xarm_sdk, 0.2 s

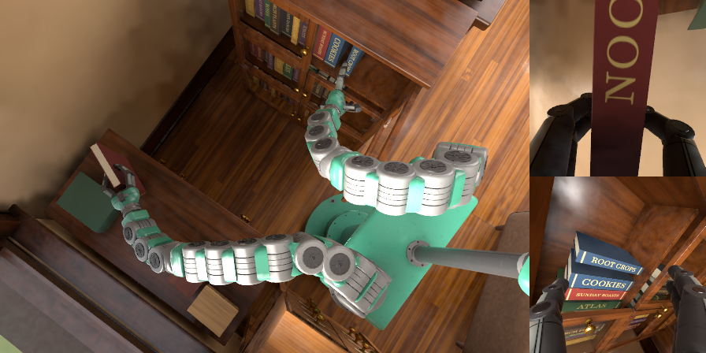R 495 -277 201, 17 -87 -47, -54 32 -78, 126, tips 0 -75 145, 12 74 147, -12 74 147. L 926 454 151, 93 -33 -17, 33 94 -2, 21, tips 0 21 144, 12 -17 146, -12 -17 146. Camera 375 275 1336, 12 -12 -99, -77 -64 -1
right.set_servo_cartesian([495.2, -276.7, 201.4, -120.9, -24.5, -155.3])
right.set_gripper_position(850)
right.move_thumb(0.0, -75.1, 145.3)
right.move_index(11.5, 73.7, 146.7)
right.move_middle(-11.5, 73.7, 146.7)
left.set_servo_cartesian([926.2, 454.2, 151.4, -174.0, 80.4, 166.6])
left.set_gripper_position(144)
left.move_thumb(0.0, 21.2, 144.5)
left.move_index(11.5, -17.1, 145.7)
left.move_middle(-11.5, -17.3, 146.2)

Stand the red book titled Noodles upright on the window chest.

right.set_servo_cartesian([495.1, -276.6, 201.5, -120.9, -24.5, -155.3])
right.move_index(11.5, 73.6, 146.8)
right.move_middle(-11.5, 73.6, 146.8)
left.set_servo_cartesian([926.1, 454.2, 150.7, -174.0, 80.7, 166.6])
left.set_gripper_position(43)
left.move_thumb(0.0, -10.1, 128.2)
left.move_index(11.5, 8.5, 134.1)
left.move_middle(-11.5, 9.7, 133.3)
